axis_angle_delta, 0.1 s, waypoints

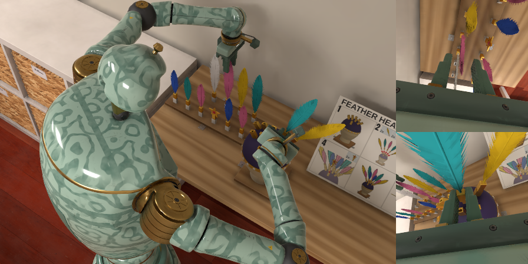R 522 -50 303, 66 55 -52, 44 -84 -32, 13. L 550 332 241, 0 0 -100, -88 -47 0, 34. Base. Camera -150 -782 1546, 28 55 -79, 89 -46 0

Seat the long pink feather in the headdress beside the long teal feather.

right position: 0.9 0.5 -0.2; rotation: -0.77 -0.42 0.48 0.8; gripper: 0.0
left position: 0.0 0.0 -0.9; rotation: -0.55 -0.22 -0.81 0.3
base: 0.0 0.0 0.1
